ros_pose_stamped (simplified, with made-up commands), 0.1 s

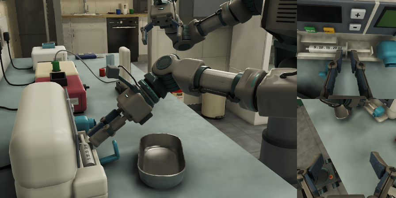R 429 -70 1096, 18 71 -68, 92 -36 -13, 96. L 642 221 931, 79 10 -60, 13 -99 0, 18. Base. Camera 640 830 1225, -18 -93 -33, -98 19 0
right_pose: {position: {x: 0.4294, y: -0.0704, z: 1.0958}, orientation: {x: -0.770, y: -0.494, z: -0.296, w: 0.274}}
right_gripper: {position: 0.0960}
left_pose: {position: {x: 0.6424, y: 0.2206, z: 0.9313}, orientation: {x: -0.893, y: -0.061, z: -0.445, w: 0.028}}
left_gripper: {position: 0.0182}
base: {forward: 0.0000, left: 0.0000, turn_left: 0.000}

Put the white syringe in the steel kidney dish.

right_pose: {position: {x: 0.4292, y: -0.0704, z: 1.0956}, orientation: {x: -0.770, y: -0.494, z: -0.295, w: 0.274}}
left_pose: {position: {x: 0.6481, y: 0.2213, z: 0.9269}, orientation: {x: -0.893, y: -0.061, z: -0.445, w: 0.027}}
base: {forward: 0.0001, left: -0.0001, turn_left: 0.000}
